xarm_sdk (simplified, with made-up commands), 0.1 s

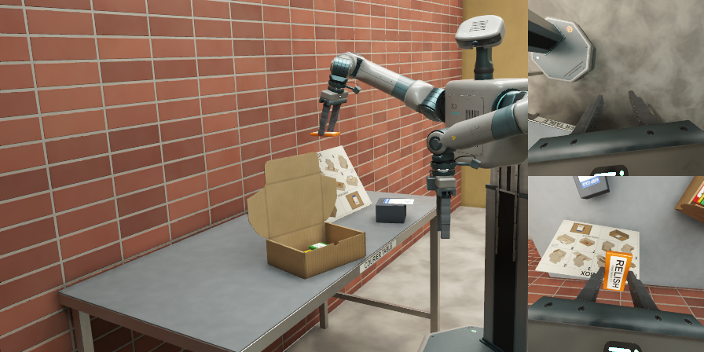R 499 -364 375, 16 -27 -95, 84 54 -1, 54. L 442 321 144, 0 0 -100, 45 89 0, 60. Base. Camera 1325 1564 624, -27 -94 -20, -96 29 -6
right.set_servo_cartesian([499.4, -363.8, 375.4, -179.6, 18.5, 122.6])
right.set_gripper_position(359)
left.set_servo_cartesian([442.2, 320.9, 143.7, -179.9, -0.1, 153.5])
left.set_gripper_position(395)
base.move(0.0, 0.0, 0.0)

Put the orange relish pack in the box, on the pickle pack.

right.set_servo_cartesian([504.6, -285.3, 374.9, -180.0, 18.0, 120.5])
right.set_gripper_position(262)
left.set_servo_cartesian([442.3, 321.1, 143.7, -179.9, -0.1, 153.5])
base.move(0.1, 0.0, 0.0)
